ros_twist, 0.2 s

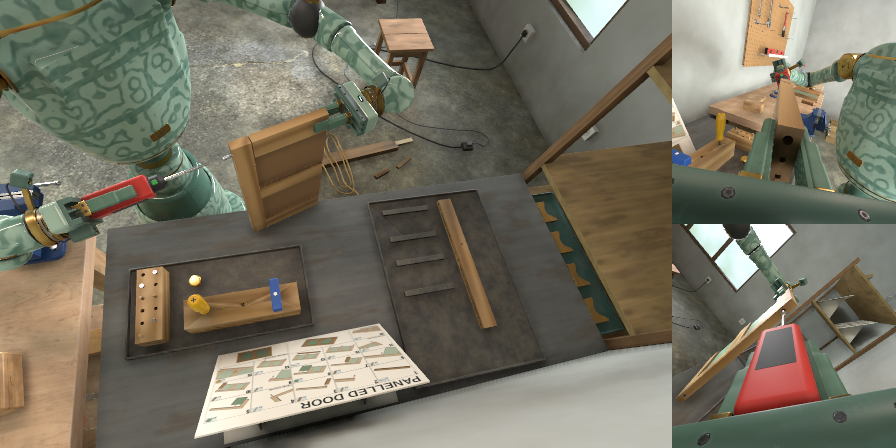R 381 -189 368, 39 92 2, 43 -19 88, 42. L 529 163 380, -39 -92 1, -92 39 0, 19. Base. Camera 823 -255 961, -18 40 -90, 79 61 11

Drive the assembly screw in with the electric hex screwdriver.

right_twist: {linear: {x: -0.001, y: 0.000, z: -0.003}, angular: {x: 0.00, y: 0.00, z: 0.00}}
right_gripper: {position: 0.032}
left_twist: {linear: {x: 0.000, y: 0.000, z: 0.000}, angular: {x: 0.00, y: 0.00, z: 0.00}}
left_gripper: {position: 0.000}
cmd_vel: {linear: {x: 0.000, y: 0.000}, angular: {z: 0.00}}
